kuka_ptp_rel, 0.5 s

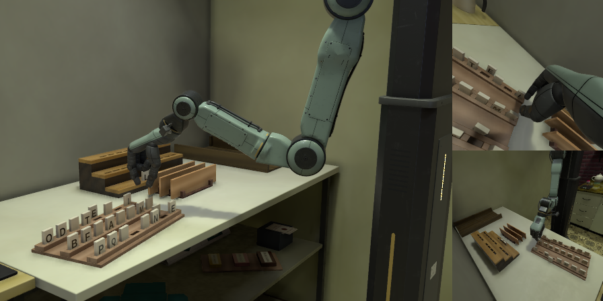R joints -27 6 111 -10 -78 13, 569 227 99, 5 1 -100, 98 21 5, 7, tips 19 37 149, 21 75 150, 8 52 90, -14 48 79. Torso joints 647. Base. Camera -456 1198 477, 59 -78 -20, -80 -60 1

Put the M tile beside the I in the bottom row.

PTP_REL {A1 -5.61, A2 -1.94, A3 -1.07, A4 -2.96, A5 2.34, A6 4.18}
GRIP(7.6)
